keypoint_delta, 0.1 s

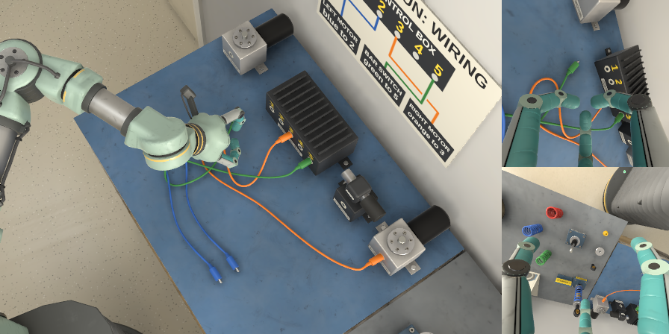R 91 973 -95, 0 100 0, -39 0 92, 142, tips 0 -82 147, 71 41 147, -71 41 147. L -37 1177 542, 46 78 43, 56 -63 54, 18, tips 0 17 133, 15 -9 132, -15 -8 132. Base. Camera 1256, 0 93 37, 100 0 0

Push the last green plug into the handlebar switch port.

R500500500 L480524524489501511487505502t500500500i500500500m500500500 B500500500
